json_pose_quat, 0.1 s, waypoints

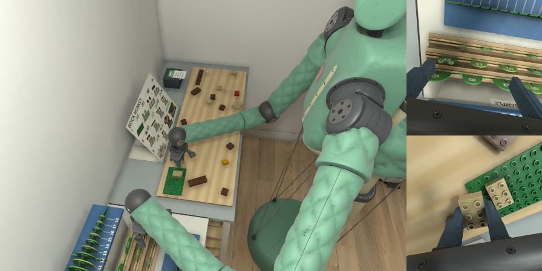R 689 53 838, 0 -1 -100, 17 99 -1, 31. L 671 496 1028, 0 0 -100, 0 100 0, 110. Base. Camera 358 891 2112, 16 -62 -77, -97 -23 -1
{"right": {"position": [0.689, 0.053, 0.838], "rotation": [0.001, 0.084, 0.996, -0.004], "gripper": 0.031}, "left": {"position": [0.671, 0.496, 1.028], "rotation": [0.001, -0.001, -1.000, 0.000], "gripper": 0.110}, "base": [0.000, 0.000, 0.000]}

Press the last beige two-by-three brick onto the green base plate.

{"right": {"position": [0.689, 0.126, 0.840], "rotation": [0.000, -0.001, 1.000, -0.002], "gripper": 0.021}, "left": {"position": [0.670, 0.495, 1.028], "rotation": [0.000, 0.000, -1.000, 0.000]}, "base": [0.000, 0.001, 0.000]}
